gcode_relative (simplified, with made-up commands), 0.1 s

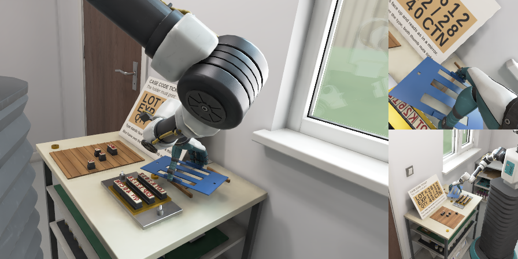R 262 -503 73, 0 0 -100, 70 -72 0, 96, tips 15 -21 119, 21 114 120, 5 114 121, -12 114 117, -28 106 101. Base. Camera -436 -324 458, 91 -26 -33, -24 -97 11

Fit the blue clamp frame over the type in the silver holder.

G91 G1 X-2.8 Y16.9 Z-0.8 A0.0 B-0.1 C-2.8 S96.0
M100 (thumb) 0.2 -1.5 -1.0
